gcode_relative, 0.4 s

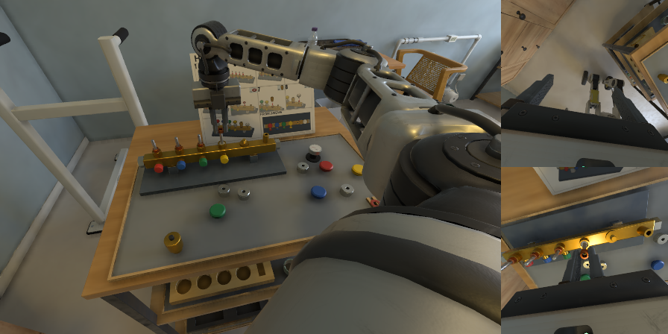R 495 -363 950, 0 0 -100, -57 -82 0, 15. L 364 275 1073, 0 0 -100, 0 -100 0, 110. Base. Head -47 43. Camera 97 -60 1270, 50 -53 -69, -73 -69 0

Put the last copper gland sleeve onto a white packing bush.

T1 G91 G1 X0.0 Y0.0 Z-29.3 A0.0 B0.0 C0.0 S12.4
